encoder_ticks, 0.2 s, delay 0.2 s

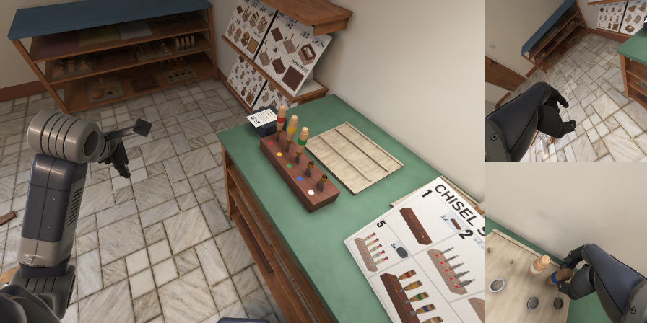R joints 76 82 -110 43 70 -41 49, 442 -741 100, 0 0 -100, 42 -91 0, 21, tips 15 28 124, 24 63 125, 6 63 125, -9 40 65, -21 39 58. L joints 53 41 -47 118 18 -110 33, 460 308 243, 0 0 -100, -91 -42 0, 17, tips 15 -25 125, 15 -69 126, 6 -43 74, -10 -41 66, -21 -39 59. Torso joints 610. Base. Camera 110 2 688, 65 3 -76, 4 -100 0
2913,2976,792,2533,2849,1582,2608,21,15,28,124,24,63,125,6,63,125,-9,40,65,-21,39,58,2646,2520,1511,3388,2250,800,2422,17,15,-25,125,15,-69,126,6,-43,74,-10,-41,66,-21,-39,59,610,0,0,2048

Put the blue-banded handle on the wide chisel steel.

2927,3012,803,2570,2862,1547,2611,5,17,45,119,22,54,122,6,55,122,-9,40,61,-20,39,55,2647,2519,1511,3389,2250,801,2421,17,15,-24,124,15,-70,125,6,-43,74,-10,-41,66,-21,-39,59,611,0,0,2048
